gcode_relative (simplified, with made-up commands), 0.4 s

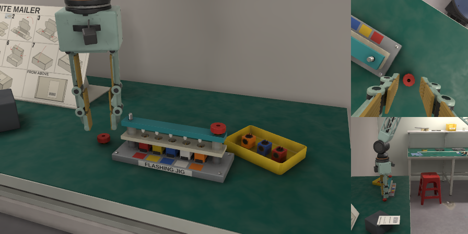R 749 -219 66, 0 0 -100, -40 92 0, 46. Camera 109 -652 416, 84 33 -42, 36 -93 -1

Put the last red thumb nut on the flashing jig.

G91 G1 X3.0 Y-0.2 Z-25.8 A0.4 B0.2 C-3.9 S46.3
